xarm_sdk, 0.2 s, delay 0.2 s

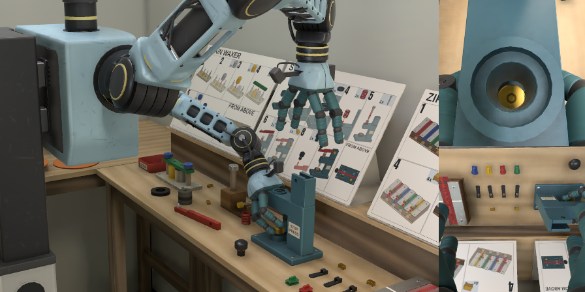R 396 -273 1127, 0 0 -100, 0 100 0, 112, tips 19 -66 131, 19 66 131, -19 66 131, -19 -66 131. L 475 -98 854, 0 -68 -73, -100 0 0, 13, tips 19 16 129, 19 -13 129, -19 -20 131, -19 19 131. Base. Camera -381 -1209 1432, 51 82 -27, 85 -52 1
right.set_servo_cartesian([396.1, -273.2, 1127.5, 179.9, -0.1, -180.0])
right.set_gripper_position(850)
right.move_thumb(18.6, -65.8, 131.2)
right.move_index(18.6, 65.7, 131.2)
right.move_middle(-18.6, 65.7, 131.2)
right.move_ring(-18.6, -65.7, 131.2)
left.set_servo_cartesian([474.7, -98.0, 853.8, -179.7, -43.2, -90.1])
left.set_gripper_position(99)
left.move_thumb(18.6, 15.8, 129.4)
left.move_index(18.6, -13.4, 128.7)
left.move_middle(-18.6, -19.7, 131.0)
left.move_ring(-18.6, 19.5, 130.7)
base.move(0.0, 0.0, 0.0)

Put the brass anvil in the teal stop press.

right.set_servo_cartesian([396.3, -273.2, 1127.4, 180.0, -0.2, -180.0])
left.set_servo_cartesian([474.6, -97.0, 852.1, -180.1, -43.6, -89.8])
left.set_gripper_position(265)
left.move_thumb(18.6, 25.1, 130.9)
left.move_index(18.6, -24.6, 130.7)
left.move_middle(-18.6, -26.5, 131.2)
left.move_ring(-18.6, 26.3, 131.0)
base.move(-0.1, 0.0, 0.0)
